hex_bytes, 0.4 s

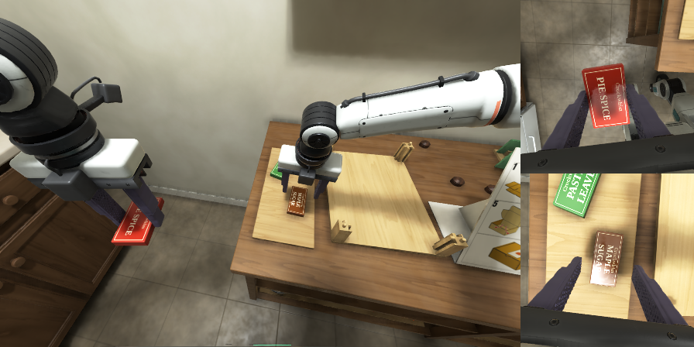R 114 450 332, 5 98 20, 97 0 -25, 76. L -219 323 176, 0 100 0, 100 0 0, 55. Base. Head 0 49. Camera 535, 0 75 66, 100 0 0

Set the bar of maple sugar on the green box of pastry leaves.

7F27F59AD7FA80081B671800800800800800800AC2800800800800800
